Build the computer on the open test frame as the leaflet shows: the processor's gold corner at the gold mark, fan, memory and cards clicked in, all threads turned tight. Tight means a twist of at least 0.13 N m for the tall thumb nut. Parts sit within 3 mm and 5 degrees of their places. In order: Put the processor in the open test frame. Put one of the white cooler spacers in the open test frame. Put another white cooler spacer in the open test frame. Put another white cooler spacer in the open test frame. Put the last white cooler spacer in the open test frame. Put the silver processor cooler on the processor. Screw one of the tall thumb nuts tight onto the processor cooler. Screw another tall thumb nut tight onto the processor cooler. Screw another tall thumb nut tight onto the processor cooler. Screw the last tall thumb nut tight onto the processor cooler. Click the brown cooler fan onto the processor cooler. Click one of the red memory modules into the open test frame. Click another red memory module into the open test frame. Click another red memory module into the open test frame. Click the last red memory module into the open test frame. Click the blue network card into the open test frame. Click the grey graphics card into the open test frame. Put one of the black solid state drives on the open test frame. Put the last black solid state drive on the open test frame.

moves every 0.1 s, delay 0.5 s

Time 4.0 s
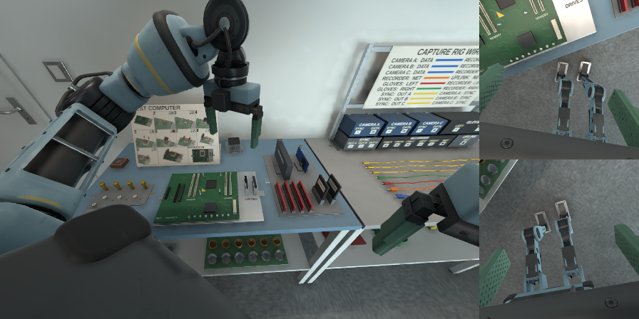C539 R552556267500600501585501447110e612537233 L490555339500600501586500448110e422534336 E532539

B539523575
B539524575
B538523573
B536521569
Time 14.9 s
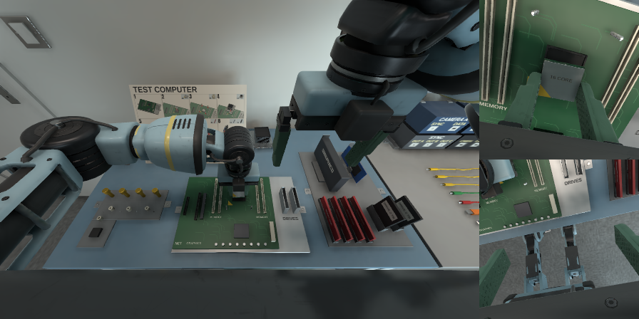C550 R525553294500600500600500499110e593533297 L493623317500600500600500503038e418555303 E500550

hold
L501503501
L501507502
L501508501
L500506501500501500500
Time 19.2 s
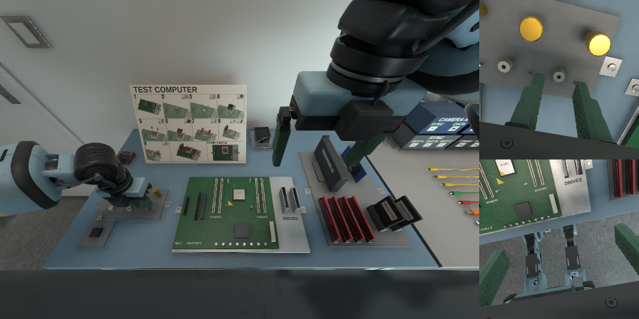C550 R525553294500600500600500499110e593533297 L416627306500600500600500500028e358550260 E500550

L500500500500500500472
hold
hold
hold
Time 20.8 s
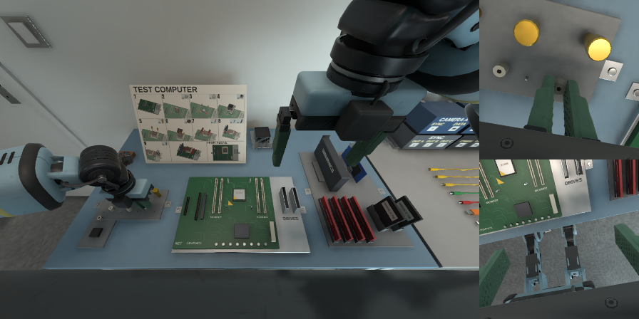C550 R525553294500600500600500499110e593533297 L417626307500600500600500500012e359550261 E500550

L552496514
L552496515
L552496515e546497530
L552497514
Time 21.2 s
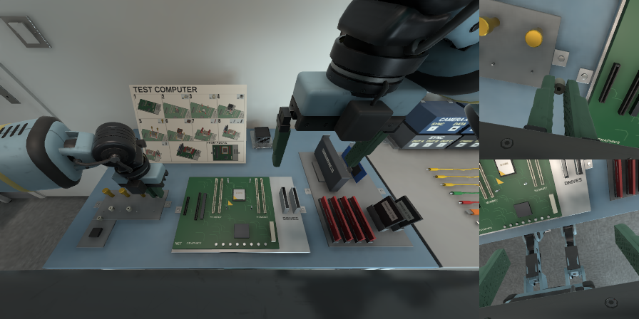C550 R525553294500600500600500499110e593533297 L431615311500600500600500500012e367546274 E500550

L552496515
L552497515
L552496515
L552497514501500500500
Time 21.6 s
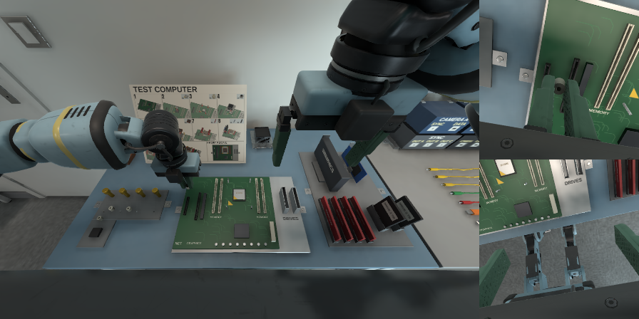C550 R525553294500600500600500499110e593533297 L456612318500600500600500501012e385547290 E500550

L551503514
L546510513
L529517509
L513521504
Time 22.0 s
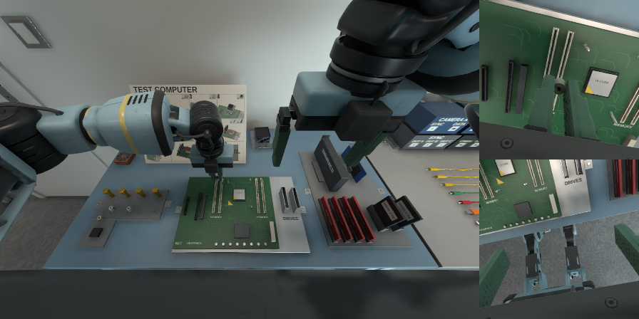C550 R525553294500600500600500499110e593533297 L478611325500600500600500501012e406546301 E500550

L502515502
hold
hold
hold
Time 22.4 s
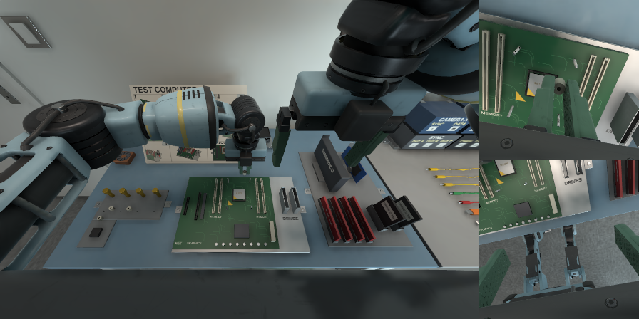C550 R525553294500600500600500499110e593533297 L498611330500600500600500501012e428548305 E500550

L500505500
L500510500
L500512500
L500511500
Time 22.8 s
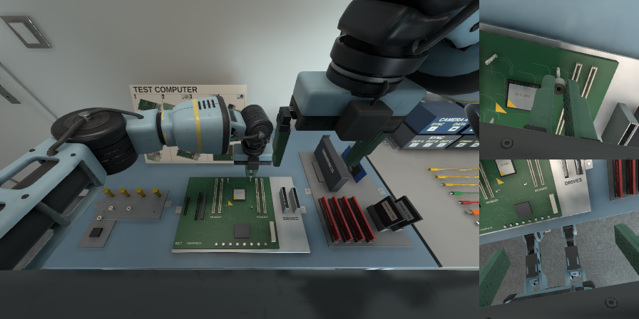C550 R525553294500600500600500499110e593533297 L503618332500600501600500501012e432552305 E500550

L500513500
L500515500
L500513500
L500510500
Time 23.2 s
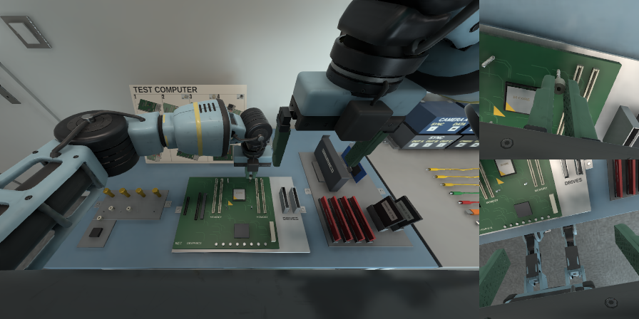C550 R525553294500600500600500499110e593533297 L503620332500600500600500500012e432553305 E500550

L500506500
hold
hold
L500501500500499500510
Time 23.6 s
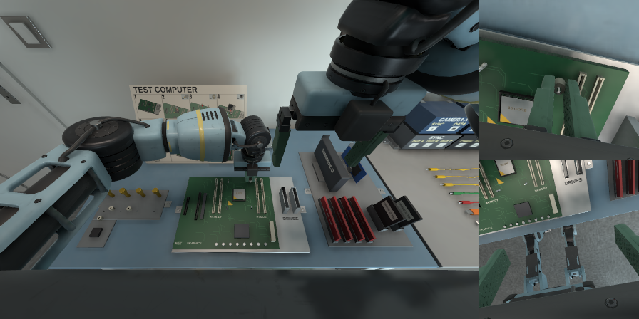C550 R525553294500600500600500499110e593533297 L503626332500600500600500501012e433556304 E500550

hold
hold
hold
L500492501
L500480500
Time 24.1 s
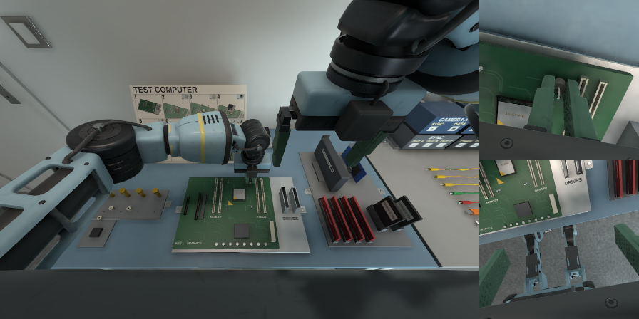C550 R525553294500600500600500499110e593533297 L503628332500600501600500500012e433557304 E500550

L491472498
L475471494
L460479491e458483499
L452491488
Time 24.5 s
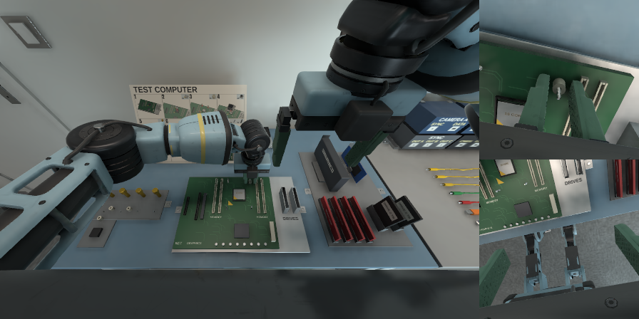C550 R525553294500600500600500499110e593533297 L503628332500600501600500501022e433557304 E500550

L449500487
L448503487
L448504487
L448504487
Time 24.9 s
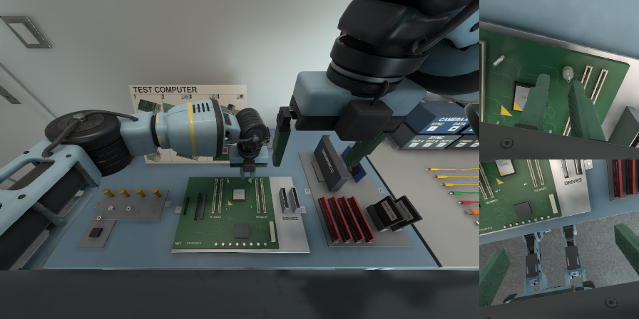C550 R525553294500600500600500499110e593533297 L498618331500600501600500501022e426552305 E500550

L448504487
L448504487
L448503488e458496471
L448503488e460495468
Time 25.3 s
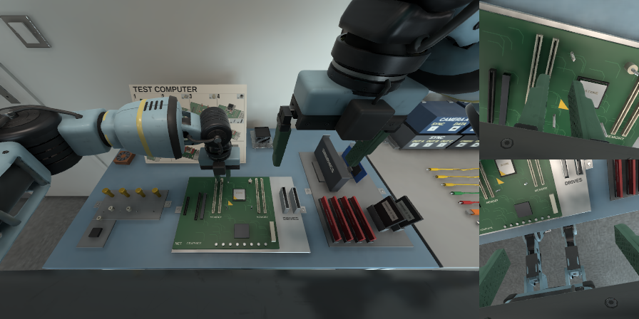C550 R525552294500600500600500499110e593533297 L477616325500600501600500501022e405548300 E500550

L449503488e462497465
L449504487e464499462
L448504487e467499460
L448503488e470498459
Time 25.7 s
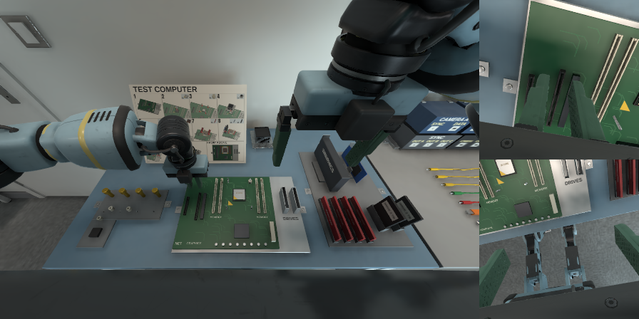C550 R525553294500600500600500499110e593533297 L455617319500600501600500501022e384549290 E500550

L449503488
L450503488500501500500
L457505490
L468508493
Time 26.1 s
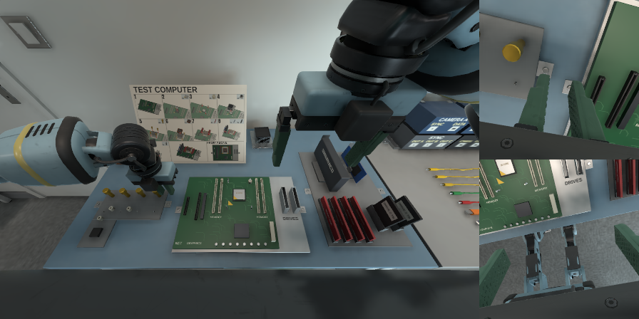C550 R525553294500600500600500499110e593533297 L432619314500600501600500501022e368548275 E500550

L482508496
L493504498
hold
hold
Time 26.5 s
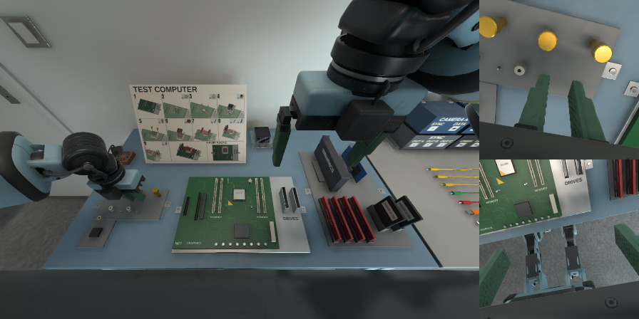C550 R525553294500600500600500499110e593533297 L410620308500600500600500501022e356547256 E500550

hold
L500509500500500500506
L500518500
L500521500
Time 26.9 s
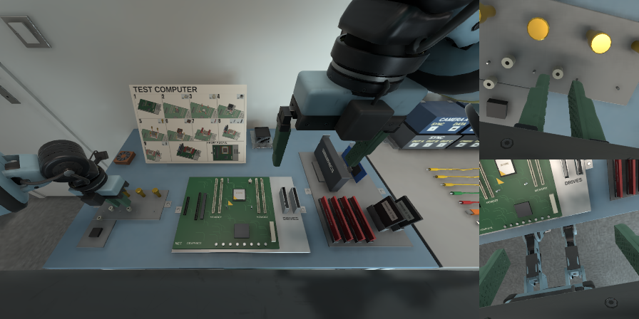C550 R525553294500600500600500499110e593533297 L401623306500600500600500500022e353547249 E500550

L500517500
L500510500
hold
hold
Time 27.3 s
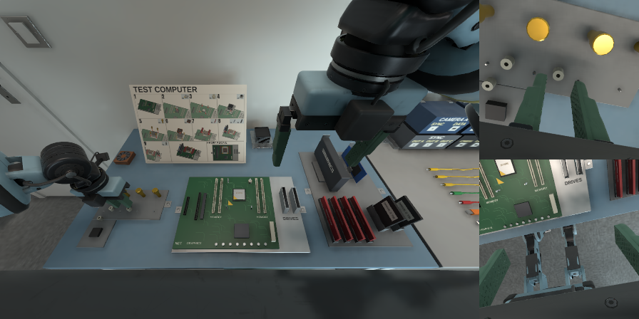C550 R525553294500600500600500499110e593533297 L401624306500600500600500500027e353548249 E500550

L500500500500499500472
hold
L500500500500500500500
hold
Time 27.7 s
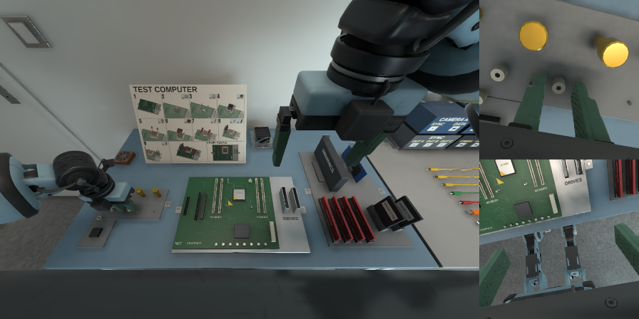C550 R525553294500600500600500499110e593533297 L401631306500600500600500500028e354550251 E500550

hold
hold
L501488500
L504475501
L514467504e502488507
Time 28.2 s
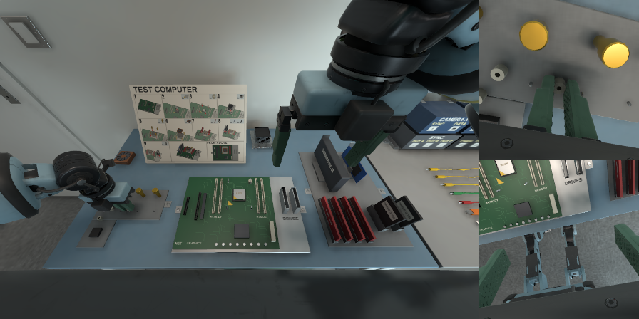C550 R525553294500600500600500499110e593533297 L401631306500600500600500501012e354550251 E500550

L527466508e508489520
L538472512e514493531
L545482513e520496539
L549489514e525497543
L550493515500500500500e529498543
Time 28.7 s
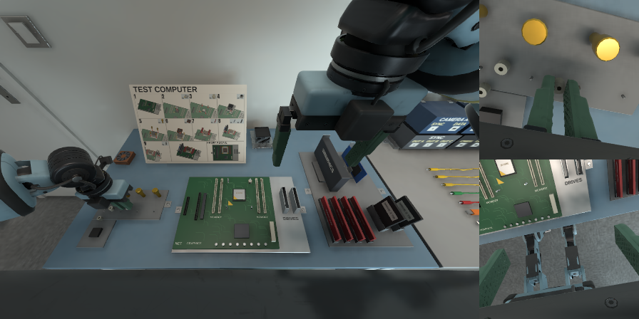C550 R525553294500600500600500499110e593533297 L402626306500600501600500501012e354549250 E500550

L550495515e532499541
L550496515e535499539
L550496516
L549495516
